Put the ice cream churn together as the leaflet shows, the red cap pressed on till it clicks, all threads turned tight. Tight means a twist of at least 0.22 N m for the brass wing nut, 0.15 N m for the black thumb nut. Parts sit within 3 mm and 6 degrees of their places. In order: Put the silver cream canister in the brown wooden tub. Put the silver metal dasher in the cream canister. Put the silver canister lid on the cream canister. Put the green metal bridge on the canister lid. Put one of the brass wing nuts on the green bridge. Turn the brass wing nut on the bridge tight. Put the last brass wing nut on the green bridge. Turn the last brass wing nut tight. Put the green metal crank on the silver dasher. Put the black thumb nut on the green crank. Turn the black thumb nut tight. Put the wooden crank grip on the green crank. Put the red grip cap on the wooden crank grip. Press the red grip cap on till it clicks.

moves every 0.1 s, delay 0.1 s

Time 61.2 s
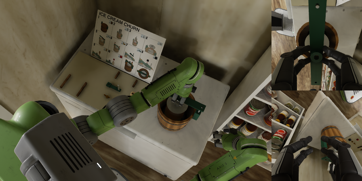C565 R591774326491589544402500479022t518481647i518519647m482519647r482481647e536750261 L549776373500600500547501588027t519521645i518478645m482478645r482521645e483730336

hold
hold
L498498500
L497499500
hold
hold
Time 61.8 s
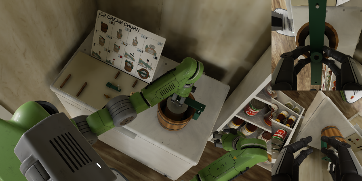C565 R591774326491589545402500479022t518481647i518519647m482519647r482481647e536750261 L549776373500600499547501588027t519521645i518478645m482478645r482521645e483731336

hold
L498498500
L499501500501500500500t500471485i500543474
L499507500
L498514500
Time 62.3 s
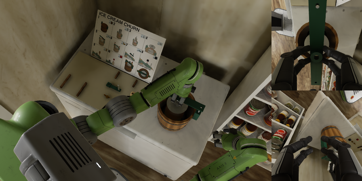C565 R591774326491589544402500479022t518481647i518519647m482519647r482481647e536750261 L549777373500600500547500588027t519521645i518478645m482478645r482521645e483731336

L498516500
L498515500
L498512500
L497511499
L498510499
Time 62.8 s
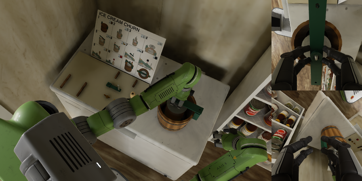C565 R591774326491589544402500479022t518481647i518519647m482519647r482481647e536750261 L549786373499600500547500588027t519521645i518478645m482478645r482521645e482736336

L498509499
L498504500
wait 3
L498499499t500484494i500524490m500524490r500477491
Lt500499500i500501500m500501500r500499500
Lt500501500i500499500m500499500r500501500
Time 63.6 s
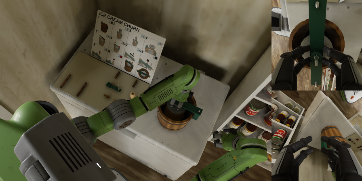C565 R591774326491589544402500479022t518481647i518519647m482519647r482481647e536750261 L549790373500600500547500588027t519521645i518478645m482478645r482521645e482739336

Lt500501500i500499500m500499500r500501500
Lt500501500i500499500m500499500r500501500
Lt500502500i500498500m500498500r500501500
Lt500506500i500494500m500494500r500506500
Lt500507500m500494500r500507500
Lt500505500
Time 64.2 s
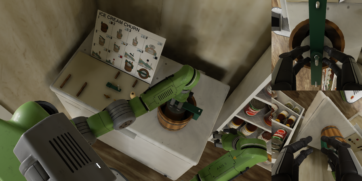C565 R591774326491589545402500479022t518481647i518519647m482519647r482481647e536750262 L549790373500600500547500588036t519526646i518474646m482474646r482525646e482739336

hold
L498492500i500499501m500499501
L498478500
L494465500500499500500t500496501i500505501m500505501r500495501
L486456499500496500500t500490501i500511500m500511500r500489501
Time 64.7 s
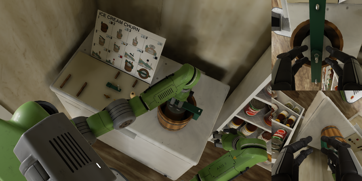C565 R591774326491589544402500479022t518481647i518519647m482519647r482481647e536750262 L549784373500600500547500588046t519531646i518469647m482469647r482531646e482735336

L473461499500488500500t500489501i500512500m500512500r500489501
L458475500500475500500t500496499i500506499m500506499r500494499
L450492502499466500500t500485494i500522492m500522492r500478492
L450502504499462501500t500496499i500504499m500504499r500495499
L455509504499460501500t500487496i500516494m500516494r500483494
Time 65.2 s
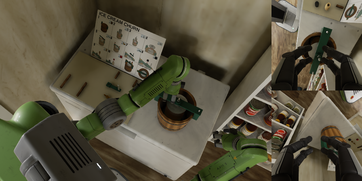C565 R591774326491589545402500479022t518481647i518519647m482519647r482481647e536750262 L531771373501600501510499600012t519515644i518487644m482487644r482513644e467735333

L460512504499460501500t500505503i500492504m500492504r500508504
L464515505499460501500i500493503m500493503r500507503
L466516506499460501500
L467518506500460501500
L469518505500460501500
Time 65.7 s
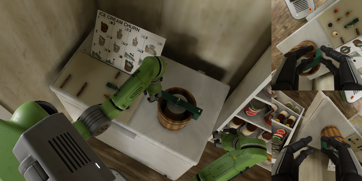C565 R591774326491589544402500479022t518481647i518519647m482519647r482481647e536750262 L511778376501600500440501580018t519518646i518483646m482483646r482517647e455745329

L471519505499460501500
L472520506499461501500
L473521507500461501500
L474522508500461500500
L474523508500461500500
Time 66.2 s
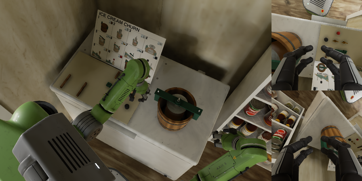C565 R591774326491589545402500479022t518481647i518519647m482519647r482481647e536750262 L498787379500600500404500527020t519518647i518483646m482482647r482518647e448753327

L475524508500461500500
L475526508500460501500
L475528509500460501500
L475531511501461500500
L474534512501461500500
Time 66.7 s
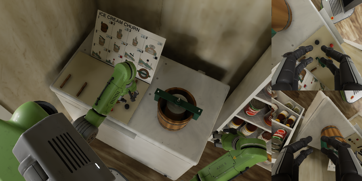C565 R591774326491589545402500479022t518481647i518519647m482519647r482481647e536750262 L485801384500600499411500455020t519518647i518482647m482482647r482518647e442766326

L474539512500463500500
L475544513500468500500
L479543512500478500500
L484537508500489500500
L490526504
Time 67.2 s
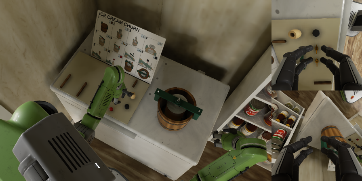C565 R591774326491589544402500479022t518481647i518519647m482519647r482481647e536750262 L472822391501600500451500413020t519518647i518482647m482482647r482518647e437779325

L496512500
hold
hold
hold
hold
